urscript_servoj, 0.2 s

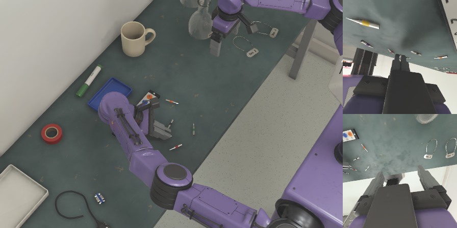R joints 87 50 110 95 38 137 172, 526 -249 195, 0 0 -100, 0 -100 0, 94. L joints 89 10 63 43 7 -112 95, 533 44 38, -56 -42 -71, 58 -82 3, 6. Torso joints 689. Camera 67 748 1546, 28 -44 -86, -82 -57 3
servoj([1.5163, 0.8782, 1.9164, 1.6591, 0.6555, 2.3958, 3.0078]) # right
rq_move(0) # right
servoj([1.5541, 0.1678, 1.0949, 0.7524, 0.1210, -1.9499, 1.6550]) # left
rq_move(239) # left
set_torso([0.689])

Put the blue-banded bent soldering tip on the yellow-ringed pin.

servoj([1.7081, 0.1980, 1.0419, 0.9546, -0.1244, -1.7012, 1.5360]) # left
rq_move(255) # left
